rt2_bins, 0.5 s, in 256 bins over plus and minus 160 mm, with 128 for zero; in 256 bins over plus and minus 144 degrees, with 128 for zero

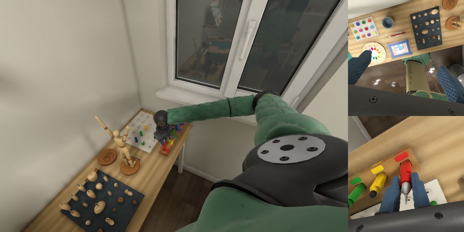R 603 -329 900, -1 0 -100, -23 97 0, 19. L 562 309 1551, 0 0 -100, 0 -100 0, 110. Base. Head -37 43. Camera 128 -49 1652, 58 -43 -69, -60 -80 0

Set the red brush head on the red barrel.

0 128 128 128 128 128 107 255 128 128 128 128 128 128 0 128 128 128 128 128
